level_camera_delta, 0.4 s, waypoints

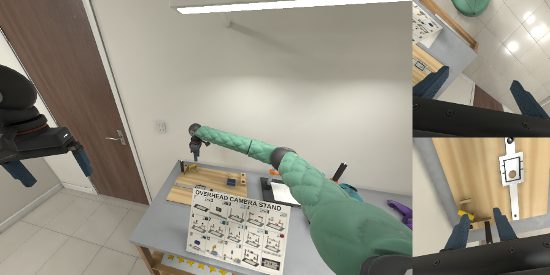R -63 601 760, 1 100 -1, -22 -1 -98, 42. L -368 259 251, 0 100 0, -96 0 -29, 110. Base. Camera 796, 0 50 86, 100 0 0

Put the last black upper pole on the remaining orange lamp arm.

R382538528501500500500 L500500500 B500500500
